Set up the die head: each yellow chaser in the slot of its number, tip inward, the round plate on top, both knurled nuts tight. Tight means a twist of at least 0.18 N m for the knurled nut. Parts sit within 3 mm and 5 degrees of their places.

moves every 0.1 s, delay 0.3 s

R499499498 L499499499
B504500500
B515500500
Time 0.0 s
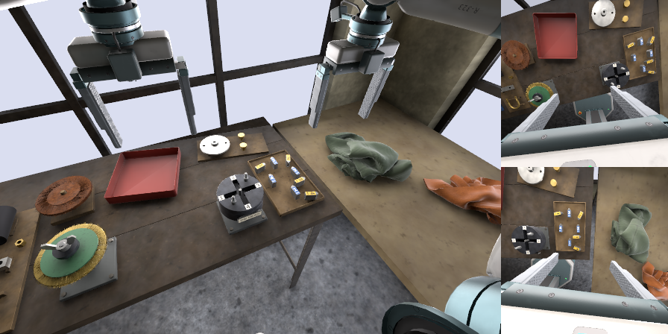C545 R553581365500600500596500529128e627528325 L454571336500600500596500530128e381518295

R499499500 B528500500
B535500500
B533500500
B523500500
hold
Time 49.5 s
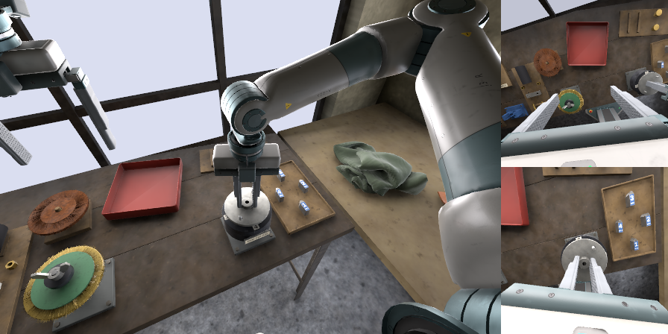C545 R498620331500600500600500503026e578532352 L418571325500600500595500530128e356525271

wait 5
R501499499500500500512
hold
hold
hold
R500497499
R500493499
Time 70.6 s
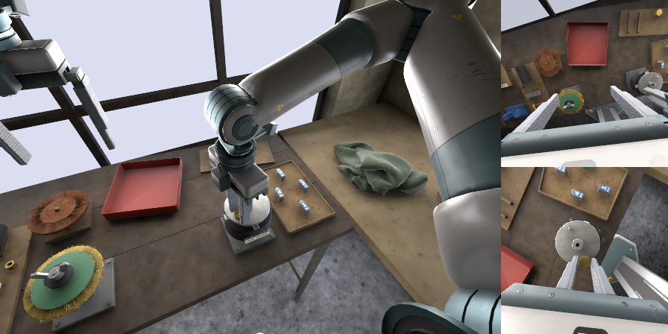C545 R494616320500600500576500434032e569526352 L418571325500600500595500530128e356525271

R501499499500419500500
R501499499500419500500e502509502
R501500499500419500500
R501500500500419500500
R500499499500422500489e503510503
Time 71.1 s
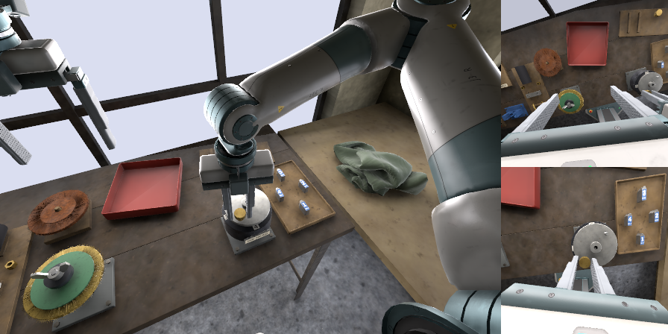C545 R494616320500600500594500535032e569530353 L418571325500600500595500530128e356525271

R500500499500457500500
R500499499500503500500
R501499499500544500500e500495499
R501499499500567500494
R501499499500577500500e498490497
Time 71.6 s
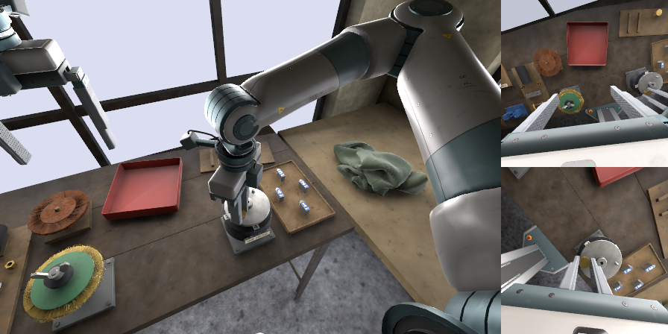C545 R494616320500600500532500595026e570533354 L418571325500600500596500530128e356525271

R500500499500580500500
R500500499500581500500
R500500499500581500500e498491498
R500500499500581500500
R500500499500581500500
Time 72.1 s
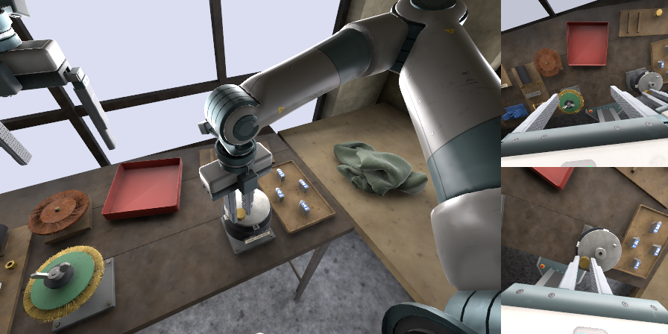C545 R494616320500600500593500538026e569530353 L418571325500600500595500530128e356525271

R500500499500581500500e498491498
R500500499500581500500
R500500499500581500500e497489497
R500500499500581500500
R500500499500581500500e497489497
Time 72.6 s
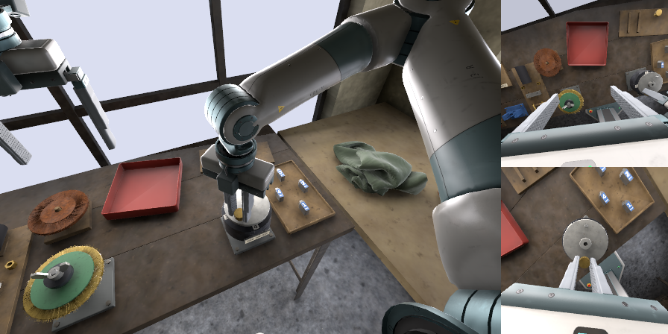C545 R494616320500600500584500446026e569527352 L418571325500600500596500530128e356525271

R500500499500581500500
R500500499500581500500
R499500499500581500500e496490497
R499500500500581500500
R499500500500582500500e496487496
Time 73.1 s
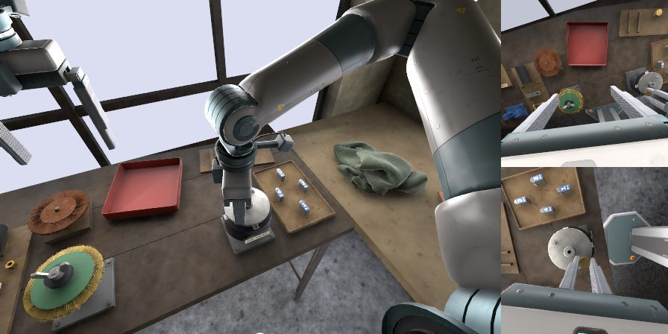C545 R494616320500600500493500400026e568522351 L418571325500600500595500530128e356525272

R500500500500582500500
R500500500500582500500
R500500500500581500500e497488496
R500500500500581500500
R500500500500581500500
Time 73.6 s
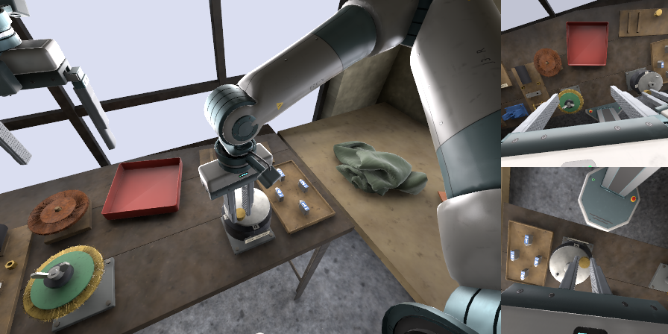C545 R494616320500600500405500468026e567517350 L418571325500600500596500530128e356525272

R500500500500566500500e496489496
R500500500500543500500
hold
hold
R500499500500503500500
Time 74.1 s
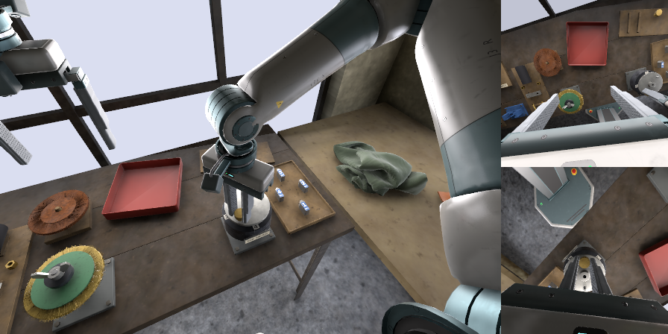C545 R494616320500600500418500558026e566513348 L418571325500600500596500530128e356525272

hold
hold
R500499500500496500510
R500499500500476500506
R501500499500453500500
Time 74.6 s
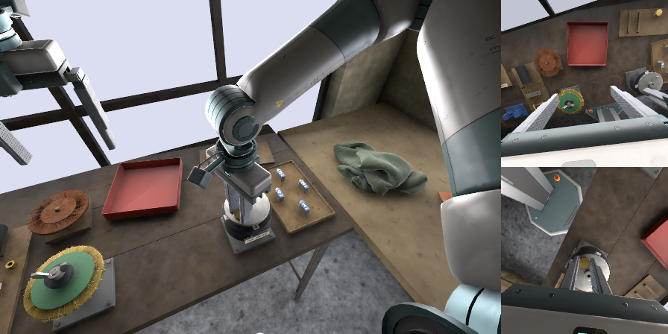C545 R494616320500600500431500572026e565512347 L418571325500600500596500530128e356525272

R501500499500434500500e503514505
R502500499501424500500
R501499499501421500500
R501499499500419500500e504514505
R501499499500419500500
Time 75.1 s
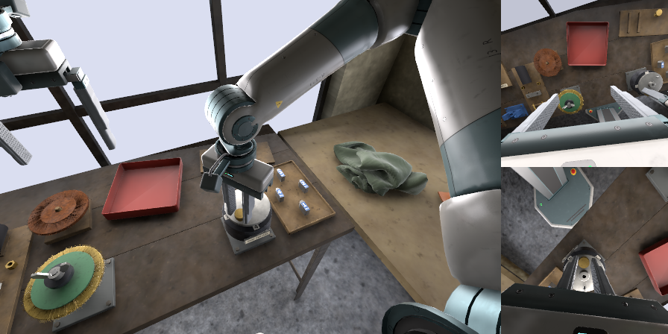C545 R494616320500600499410500543032e566514348 L418571325500600500596500530128e356525271

R501499499500419500500e503512504
R501500499500419500500
R500500499500419500500e503513505
R501500499500419500500
R501499500500419500500e504512504
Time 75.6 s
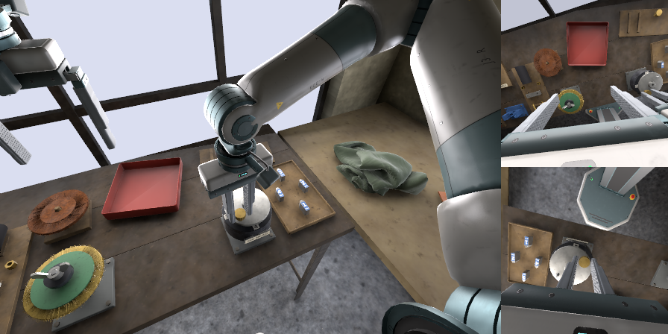C545 R494616320500600500418500443032e567519350 L418571325500600500596500530128e356525271

R501499499500419500500
R501499499500419500500e503510503
R500500499500419500500
R500500499500419500500e503511503
R501499499500419500500
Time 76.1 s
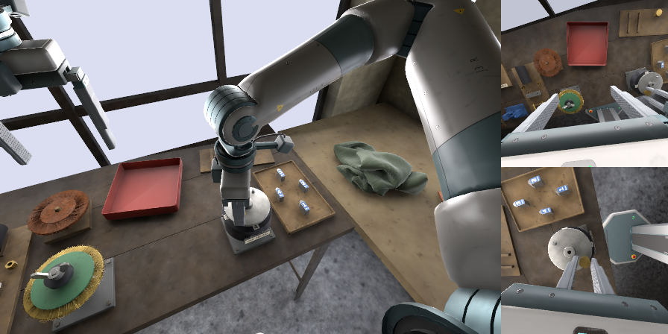C545 R494616320500600500511500401032e568523351 L418571325500600500596500530128e356525271

R501499499500419500500e502510502
R501499499500419500500
R501500499500419500500e501510502
R500499499500419500500
R500499499500419500500e500510502
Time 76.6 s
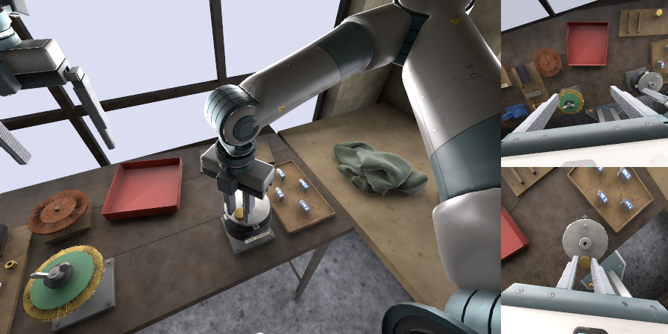C545 R494616320500600500596500472032e569528352 L418571325500600500595500530128e356525271

R500499499500419500500
R501500500500419500500e502509502
R501500500500422500489
R501500499500457500500
R501500499500503500500
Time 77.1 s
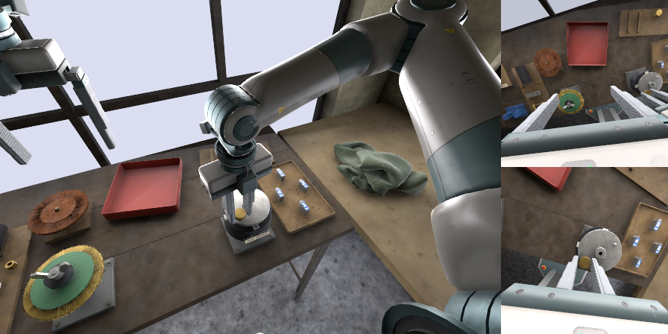C545 R494616320500600500578500562032e570531353 L418571325500600500596500530128e356525271

R501500499500544500500e499496499
R501500499500567500494
R501500499500577500500e499491498
R501500499500580500500
R501500499500581500500e499491498
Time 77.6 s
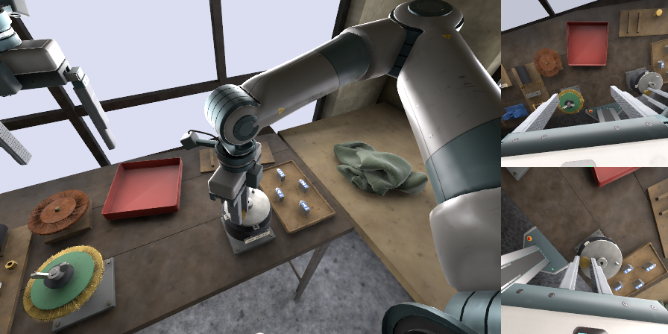C545 R494616320500600500553500585026e570532353 L418571325500600500596500530128e356525271

R500500499500581500500
R500500499500581500500e497491498
R500500499500581500500
R500500499500581500500e497491498
R500500499500581500500
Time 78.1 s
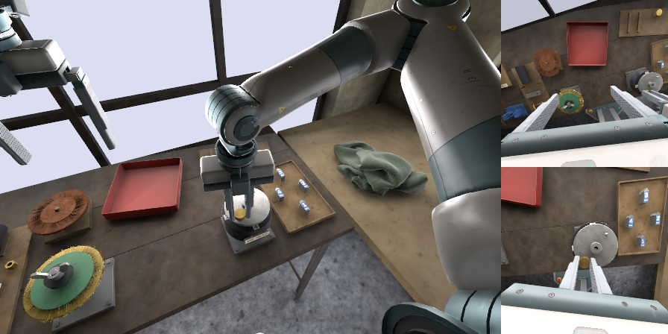C545 R494616320500600500600500507026e570529353 L418571325500600500595500530128e356525271

R500500499500581500500e496490497
R500500499500581500500
R499500499500581500500e497491498
R499500499500581500500e497491498
R499500499500581500500
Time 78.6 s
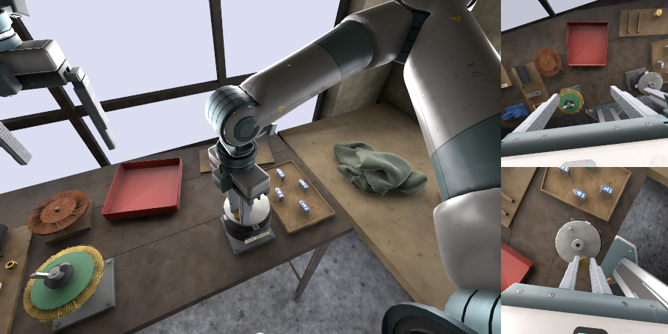C545 R494616320500600500545500411026e568524352 L418571325500600500595500530128e356525271

R499500500500582500500e497489497
R499500500500582500500
R499500500500582500500e497488496
R499500500500581500500
R499500500500581500500
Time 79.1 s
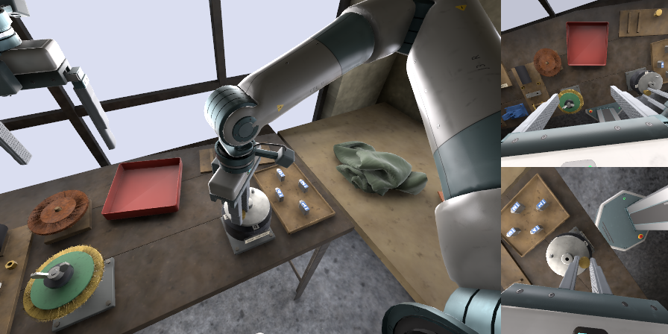C545 R494616320501600500443500418026e567520351 L418571325500600500596500530128e356525272

R500500500501581500500e496488496
R500500500501581500500
R500500500501581500500e494485495
R500500500501567500500
R500500500500544500500
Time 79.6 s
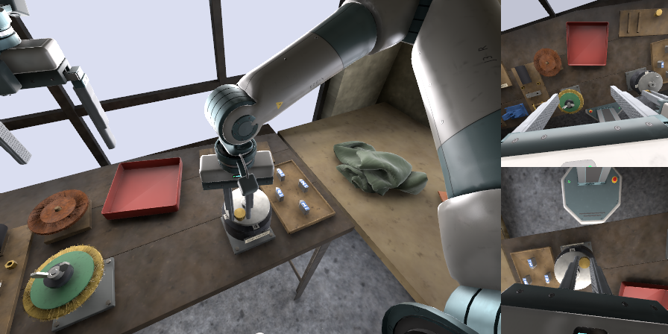C545 R494616320500600499400500500026e567517349 L418571325500600500596500530128e356525272

hold
hold
hold
hold
R501500500500496500510
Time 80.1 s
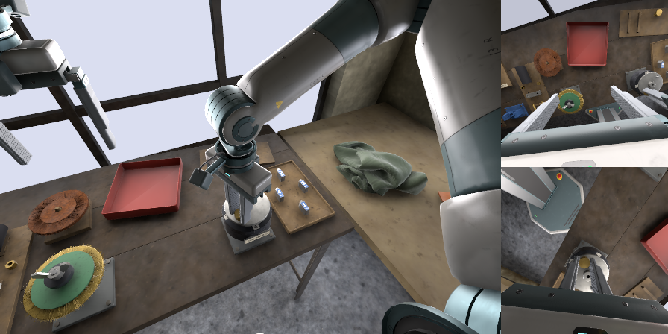C545 R494616320500600500430500571026e565513348 L418571325500600500596500530128e356525272

R501500500500476500506
R501500500500453500500e501509503
R501499499500434500500
R501499499500424500500
R500499499500421501500e504514505
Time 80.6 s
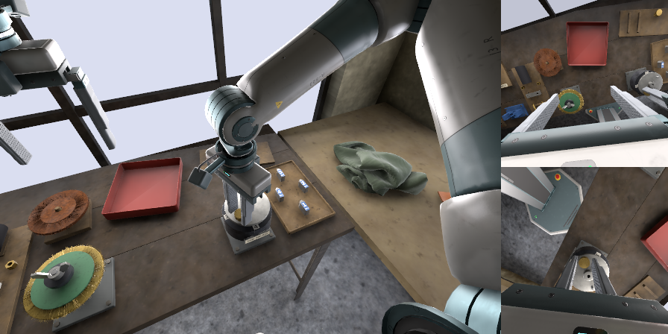C545 R494617320500600500423500564032e566514348 L418571325500600500596500530128e356525271

R501499499500419501500
R500499499500419501500
R501499499500419500500e502512504
R501500499501419500500
R501499500501419500500
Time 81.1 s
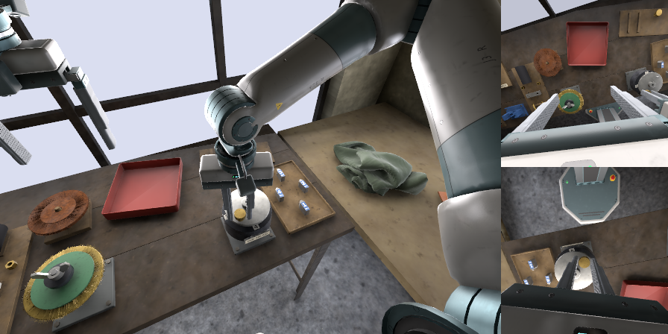C545 R494616320500600500402500482032e567517349 L418571325500600500596500530128e356525271

R501500499500419500500e503513504
R501500499500419500500
R500499499500419500500e502510503
R501499499500419500500
R500499499500419500500e502510503
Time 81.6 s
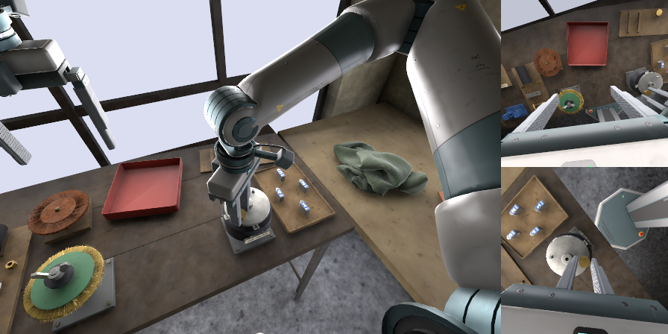C545 R494616320500600500479500402032e568523351 L418571325500600500595500530128e356525271

R501500499500419500500
R501500499500419500500
R501500499500419500500e503511503
R500499499500419500500
R501499500500419500500
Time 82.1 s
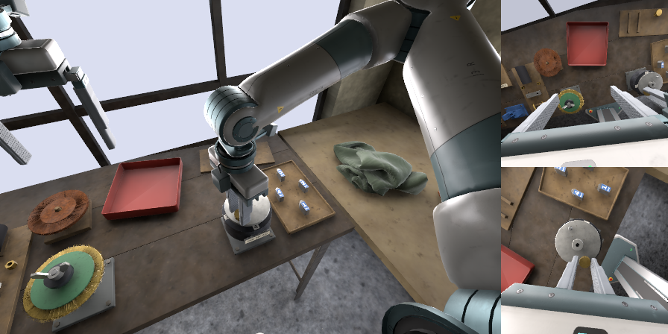C545 R494616320500600500575500434032e569527352 L418571325500600500596500530128e356525271

R501499499500419500500e503509502
R501499499500419500500
R501499499500418500500
R500499499500418500500e501509502
R500500499500422500468
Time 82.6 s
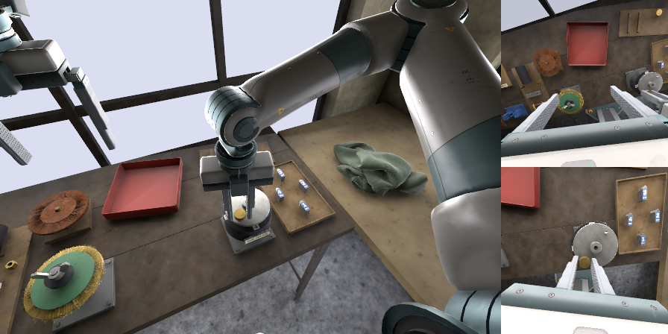C545 R494617320500600500594500535032e570531353 L418571325500600500596500530128e356525271

R500500499500457500500
R501500499500504500500e500500500
R501500499500545500500e500495499
R501500499500568500500
R501500499500577500500
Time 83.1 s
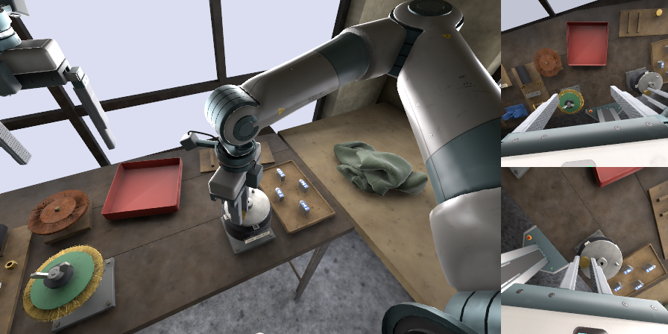C545 R494616320500600500532500595026e570533354 L418571325500600500595500530128e356525271

R501500499500579500500e498492498
R501500499500580500500
R500500499500581500500
R500500499500581500500e497491498
R500500499500581500500
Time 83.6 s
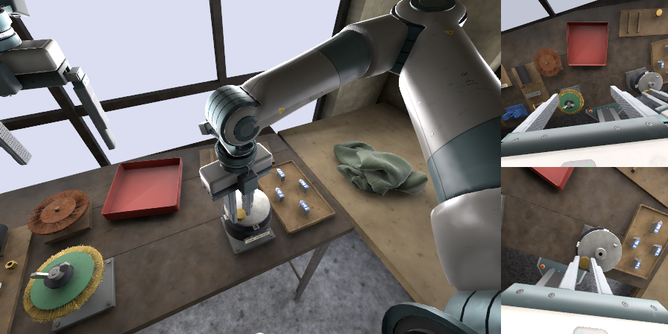C545 R494616320500600500593500538025e570530353 L418571325500600500596500530128e356525271

R500500499500581500500
R500500499500581500500e498492498
R500500499500581500500
R500500499500581500500e497490497
R500500499500581500500
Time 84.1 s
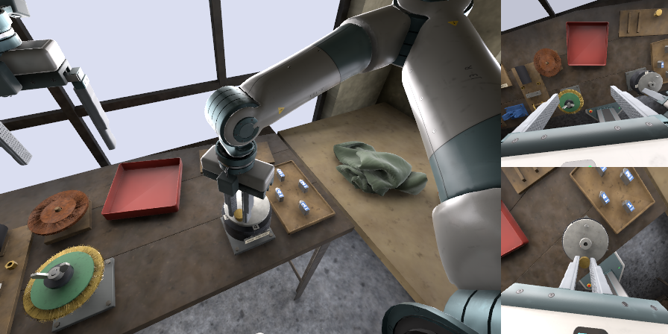C545 R494617320500600500584500446025e569527352 L418571325500600500596500530128e356525271

R500500499500581500500e497489497
R499500499500581500500
R499500500500581500500
R499500500500581500500e497490497
R499500500500581500500
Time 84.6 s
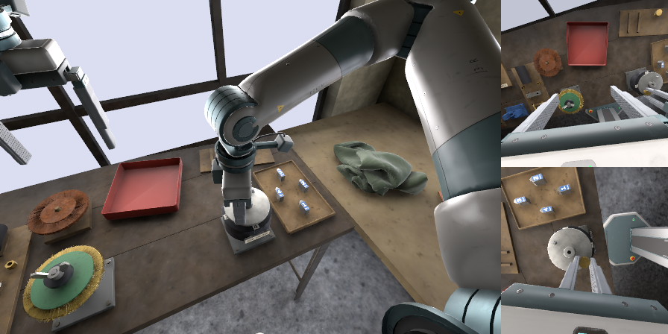C545 R494616320500600500493500400025e568523351 L418571325500600500595500530128e356525272

R500500500501582500500
R500500500501582500500e498489497
R500500500501582500500
R500500500501580500500e494486495
R500500500501562500500
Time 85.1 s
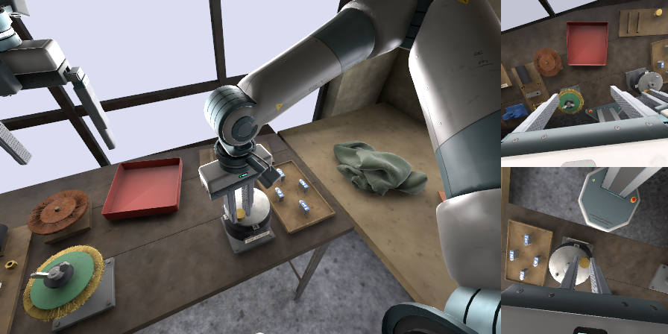C545 R494616320500600499405500468025e567518350 L418571325500600500595500530128e356525272

R500500500500538500500
R500500500500518500500
hold
hold
hold
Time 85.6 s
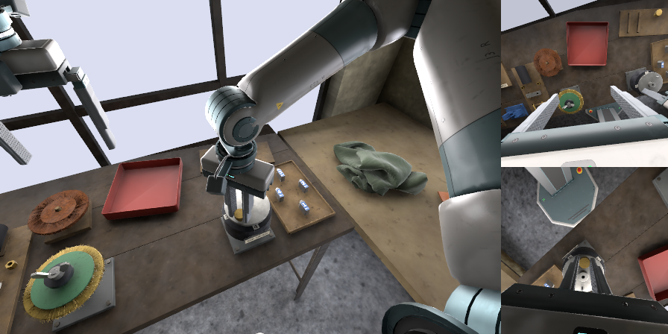C545 R494617320500600500411500546025e566515349 L418571325500600500596500530128e356525272

R500500500500501500510
hold
hold
hold
hold
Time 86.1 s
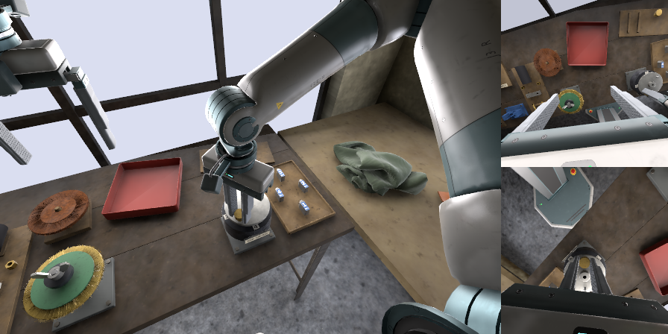C545 R494617320500600500414500552036e566515349 L418571325500600500596500530128e356525272

R501494499
R501489500501499500500
R501481508501495500500
R501477518500490500500
R501479536500481500500
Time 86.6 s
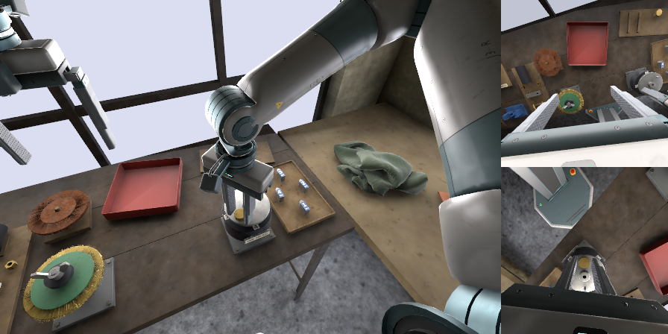C545 R494616320500600500415500552035e566514348 L418571325500600500596500530128e356525271

R502486552500472500500
R502493566500465500500e521518504
R503498574500460500507
R503499577500458500500
R503500578501457500500
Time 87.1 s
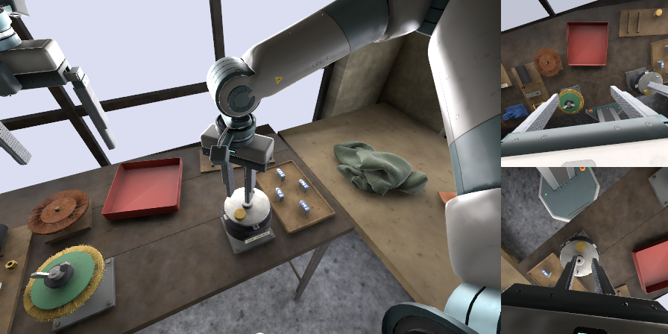C545 R494609331500600500406500533035e571514348 L418571325500600500596500530128e356525272

R503500579501457500500
R503500579501457501500
R503500580501457501500e491521508
R503501580501457501500
R502506580502457500500
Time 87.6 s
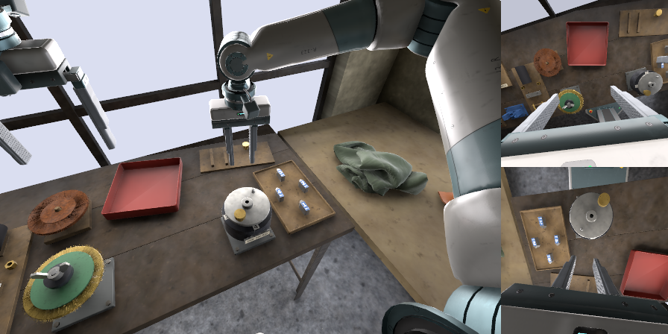C545 R494609361500600499402500479042e576522350 L418571325500600500596500530128e356525271

R501514579502457500500
R501526578502457500500
R502538576502459500500
R502546565502464500500
R501550551502472500500
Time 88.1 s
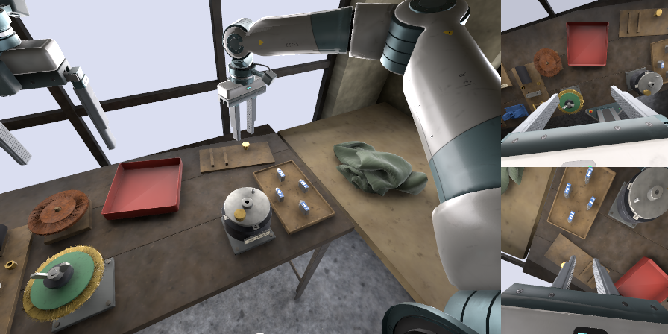C545 R495611391500600499429499430042e571531353 L418571325500600500596500530128e356525271

R501548533502481500500
R501544518
R500533507
R500523502501498500500
hold
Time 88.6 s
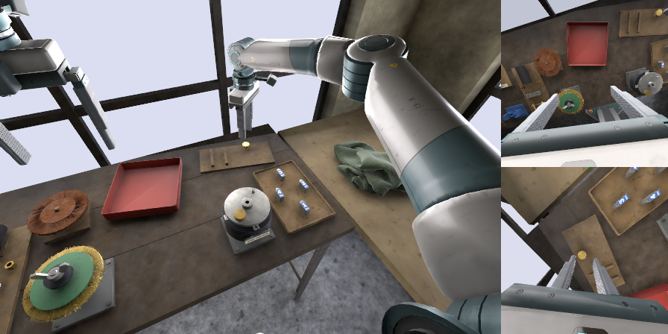C545 R495629413500600499462499408042e558546356 L418571324500600500596500530128e356525271

hold
hold
hold
R501502498
R501505498500499500500
